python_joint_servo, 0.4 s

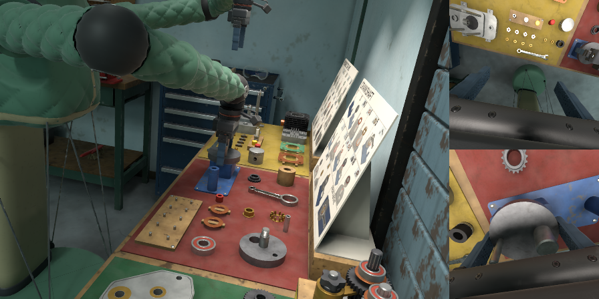R joints 96 36 -109 114 -91 75 -102, 678 -71 58, -2 -1 -100, -2 -100 1, 100. L joints 108 55 -87 120 -73 100 -113, 635 226 362, 0 0 -100, 0 -100 0, 110. Torso joints 687. Base. Camera 847 -1135 475, -15 93 -35, 97 20 11
right.servo_j([1.680, 0.623, -1.900, 1.982, -1.588, 1.303, -1.776])
right.gripper.move(0.100)
left.servo_j([1.881, 0.953, -1.517, 2.090, -1.267, 1.743, -1.972])
left.gripper.move(0.110)
torso.move(0.687)
base.move(0.000, 0.000, 0.000)

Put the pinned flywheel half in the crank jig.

right.servo_j([1.697, 0.623, -1.904, 1.986, -1.574, 1.305, -1.777])
right.gripper.move(0.081)
left.servo_j([1.885, 0.950, -1.514, 2.087, -1.262, 1.747, -1.971])
torso.move(0.682)
